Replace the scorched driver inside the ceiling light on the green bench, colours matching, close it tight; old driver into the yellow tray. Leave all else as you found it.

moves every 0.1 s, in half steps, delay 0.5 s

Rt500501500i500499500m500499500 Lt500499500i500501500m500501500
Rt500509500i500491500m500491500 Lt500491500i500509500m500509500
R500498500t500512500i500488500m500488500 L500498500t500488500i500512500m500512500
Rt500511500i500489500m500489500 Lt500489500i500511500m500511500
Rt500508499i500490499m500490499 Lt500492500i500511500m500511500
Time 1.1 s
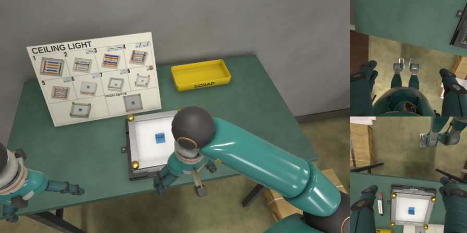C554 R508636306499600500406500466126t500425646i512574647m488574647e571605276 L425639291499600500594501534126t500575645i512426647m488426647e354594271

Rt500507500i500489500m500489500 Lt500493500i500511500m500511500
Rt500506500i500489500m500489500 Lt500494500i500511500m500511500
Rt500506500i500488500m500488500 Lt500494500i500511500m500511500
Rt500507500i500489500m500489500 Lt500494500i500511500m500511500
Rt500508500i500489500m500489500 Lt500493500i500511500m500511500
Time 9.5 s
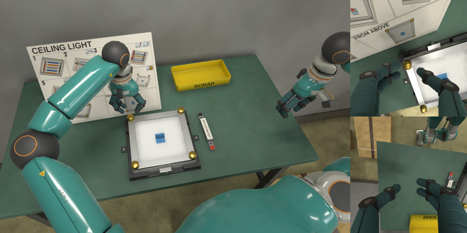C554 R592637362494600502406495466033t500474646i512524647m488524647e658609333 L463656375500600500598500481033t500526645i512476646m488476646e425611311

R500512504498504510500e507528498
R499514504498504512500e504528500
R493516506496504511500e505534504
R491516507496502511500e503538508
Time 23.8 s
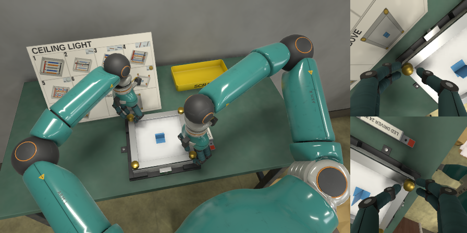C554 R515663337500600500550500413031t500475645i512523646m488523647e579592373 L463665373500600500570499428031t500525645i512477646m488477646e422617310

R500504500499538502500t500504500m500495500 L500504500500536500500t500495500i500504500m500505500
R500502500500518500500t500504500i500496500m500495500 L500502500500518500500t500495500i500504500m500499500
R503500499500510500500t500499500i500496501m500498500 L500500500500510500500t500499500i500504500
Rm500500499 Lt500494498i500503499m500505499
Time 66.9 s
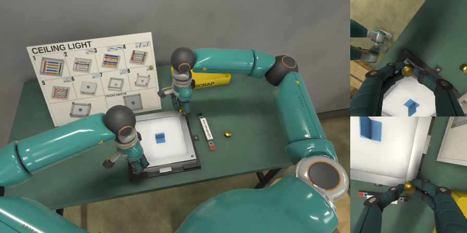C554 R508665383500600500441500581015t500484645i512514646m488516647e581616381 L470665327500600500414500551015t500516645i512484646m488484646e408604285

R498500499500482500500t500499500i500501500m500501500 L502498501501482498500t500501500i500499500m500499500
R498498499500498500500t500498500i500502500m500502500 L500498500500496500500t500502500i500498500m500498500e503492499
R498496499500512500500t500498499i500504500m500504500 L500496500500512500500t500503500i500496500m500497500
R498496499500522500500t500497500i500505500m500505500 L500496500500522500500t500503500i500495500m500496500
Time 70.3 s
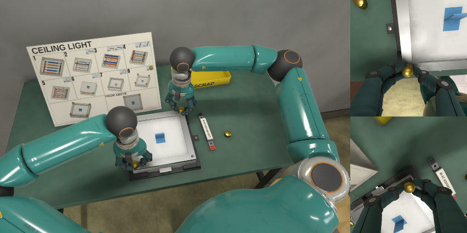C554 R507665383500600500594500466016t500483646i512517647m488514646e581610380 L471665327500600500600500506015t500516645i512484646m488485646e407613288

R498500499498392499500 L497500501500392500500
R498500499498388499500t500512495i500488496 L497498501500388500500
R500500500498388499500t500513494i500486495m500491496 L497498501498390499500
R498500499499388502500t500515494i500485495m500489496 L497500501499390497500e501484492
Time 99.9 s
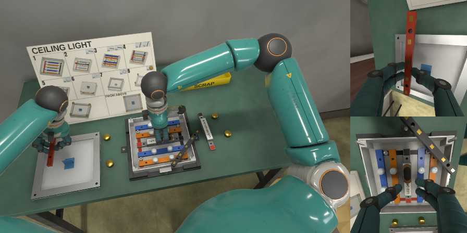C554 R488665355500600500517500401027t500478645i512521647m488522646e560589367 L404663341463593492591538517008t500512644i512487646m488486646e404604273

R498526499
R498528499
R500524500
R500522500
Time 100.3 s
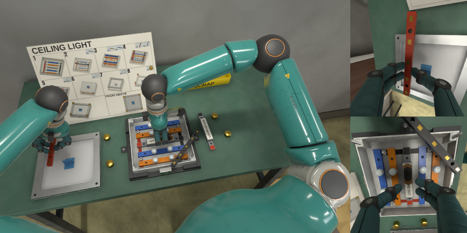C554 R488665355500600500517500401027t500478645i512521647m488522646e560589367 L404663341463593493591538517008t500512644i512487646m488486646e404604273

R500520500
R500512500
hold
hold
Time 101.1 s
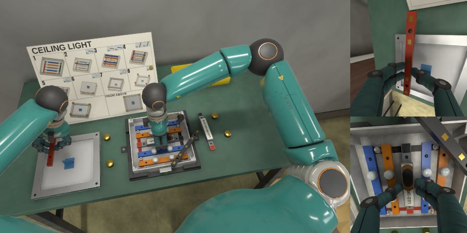C554 R488673355500600500517500401027t500478645i512521647m488522646e558593369 L404663341463593492591538517008t500512644i512487646m488486646e404604273

Ri500499499m500495500
Rt500503499i500497499m500499500
Rt500511496i500494497m500496498
Rt500517494i500489496m500492496
Rt500517493i500487495m500489495
Rt500516494m500489496
Rt500515494
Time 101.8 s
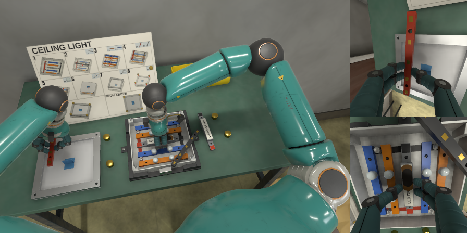C554 R488673355500600500517500401021t500479646i512517647m488517647e558593369 L404663341463593492591538517008t500512644i512487646m488486646e404604273

hold
hold
R500490500
R500480500
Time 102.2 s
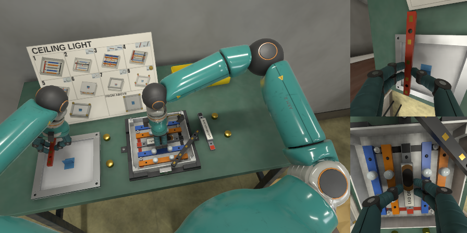C554 R488674355500600500517500401018t500482645i512517647m488517646e558593369 L404663341463593492591538517008t500512644i512487646m488486646e404604273

R500468500
R500456500
R503436508
R511424521
R528448551502500501500e538480502
R542480576
R550496589
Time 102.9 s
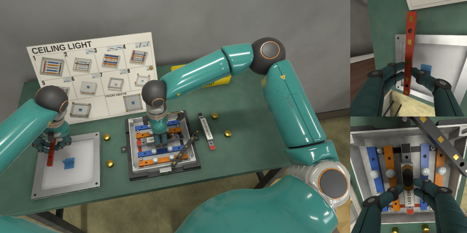C554 R488670355500600500517500401018t500482645i512517647m488517646e559591368 L404663341463593492591538517008t500512644i512487646m488486646e404604273

R551500592501498498500
R549500591503498499500
R549500591
R549498591502498501500
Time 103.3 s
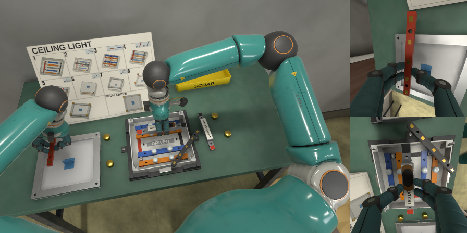C554 R491657361500600500517501401018t500482645i512517647m488517646e564586367 L404663341463593493591538517008t500512644i512487646m488486646e404604273

R549498591
R547498591502498501500e528512506
R548498589e521512506
R550498589e517514506
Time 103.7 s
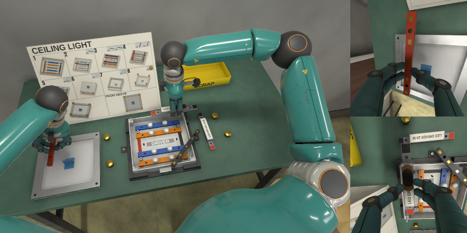C554 R502656381500600501518501402018t500482645i512517647m488517646e576590372 L404663341463593492591538517008t500512644i512487646m488486646e404604273

R549498591502498501500
R547498591
R547498591504498500500 Lt500474485i500526487m500525487
R547500591
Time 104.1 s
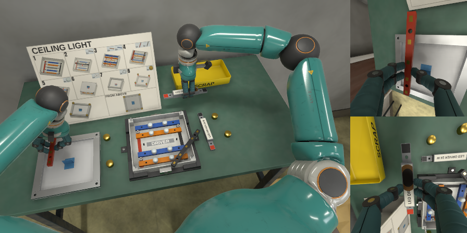C554 R514656404499600502519502402018t500482645i512517647m488517646e584594374 L404663341463593492591538517008t500512644i512487646m488486646e404604273

R545504585
R533516564502500501500
R519526539 Lt500472484i500524488m500523489
R509520516
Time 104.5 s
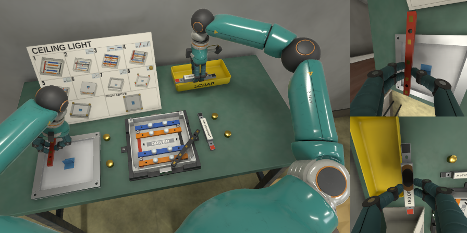C554 R525656423499600503520503402018t500482645i512517647m488517646e585599376 L404663341463593492591538517008t500512644i512487646m488486646e404603273

hold
R500498500
hold
R497502501
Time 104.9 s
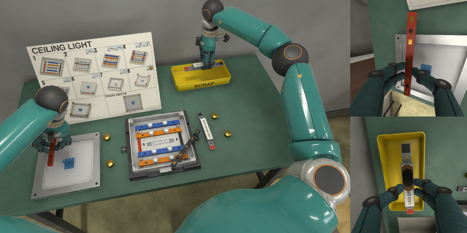C554 R534658439499600504520504402018t500482645i512517647m488517646e581603378 L404663341463593492591538517008t500513645i512488646m488488645e404603273

R492516503504500501500
R487534506506500502500
R492548505
R495554502502500501500
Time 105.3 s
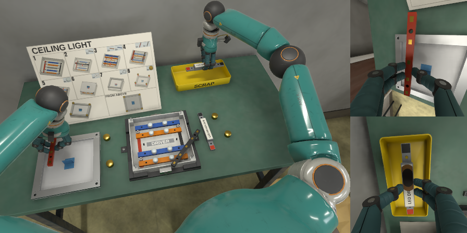C554 R535661441499600505520505402018t500482645i512517647m488517646e580605378 L404663341463593492591538517008t500513645i512488646m488488645e404603273

R500544500
R501526498
R500516500
R500510500
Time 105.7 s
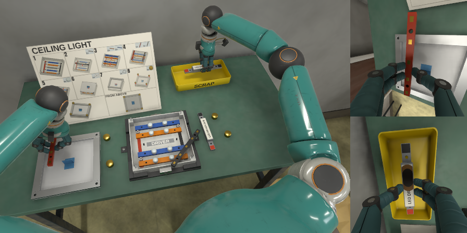C554 R533666442498600507520508402018t500482645i512517647m488517646e581607379 L404663341463593492591538517008t500513645i512488646m488488645e404603273

R500506500
hold
hold
hold
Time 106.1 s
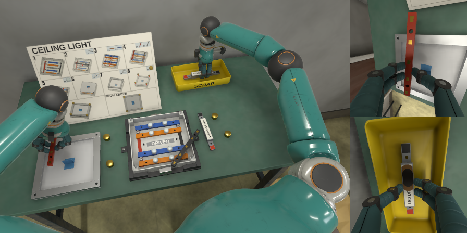C554 R533674442498600508520508402018t500482645i512517647m488517646e582611380 L404663341463593492591538517008t500513645i512488646m488488645e404603273

Rt500507498i500493498m500494498
Rt500499500i500499500m500499500
Rt500499500i500502500m500502500
Rt500498500i500503500m500503500
Rt500497500i500504500m500504500
hold
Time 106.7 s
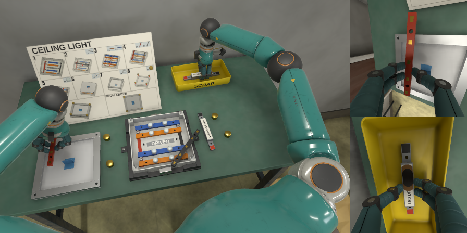C554 R533676442498600508520508402018t500482645i512517647m488517646e582611380 L404663341463593492591538517008t500513645i512488646m488488645e404603273

Ri500503500 Lt500471482m500522490
hold
R500488500t500498500i500503500m500503500
R500466500t500498500
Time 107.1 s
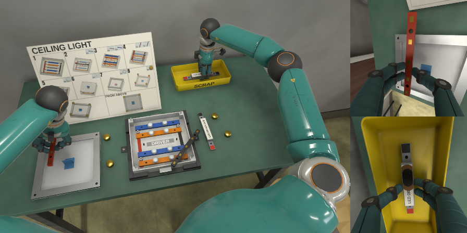C554 R533676442498600508520508402022t500479645i512519647m488519646e582611380 L404663341463593492591538517008t500513645i512488646m488488645e404603273

R499440491500496500500t500498500
R500422477499486497500
R501434451500470496500t500498500i500502500m500502500e529448485
R501466419498450495500e558456483
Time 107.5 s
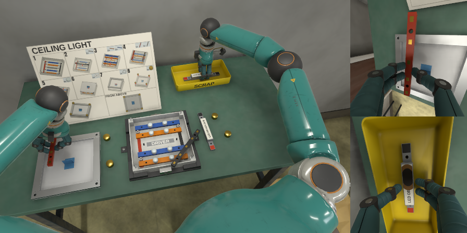C554 R533675442498600508520508402028t500477645i512522647m488522646e582611380 L404663341463593492591538517008t500513645i512488646m488487645e404603273

R500488397496436494500
R500496393495432496500
R499496395495432496500
R500496393495432496500
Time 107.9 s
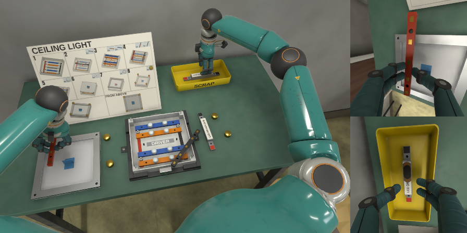C554 R533662438498600508528508404032t500475645i512524647m488524646e585603378 L404663341463593492591538517008t500513645i512488646m488487645e404604273

R500496393495432496500
R500496393495434496500e528486487
R499496395495434496500e519484488
R498498392494432498500
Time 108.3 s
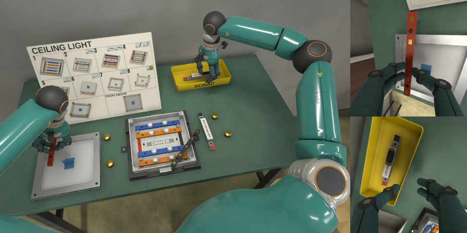C554 R532659420499600506563505423035t500473645i512526647m488526646e596598375 L404663341463593492591538517008t500513645i512488646m488487645e404604273

R498506399494436498500
R501522408494442498500
R500538432496456499500
R500550466498478499500
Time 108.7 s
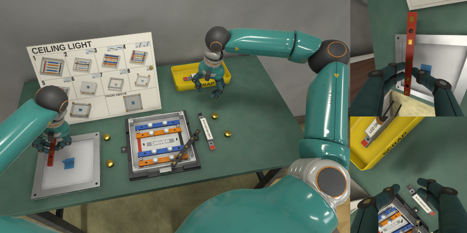C554 R532657396499600504593502464036t500473645i512526647m488526646e604596373 L404663341463593492591538517008t500513645i512488646m488487645e404604273

R500542489
R500520500
hold
hold
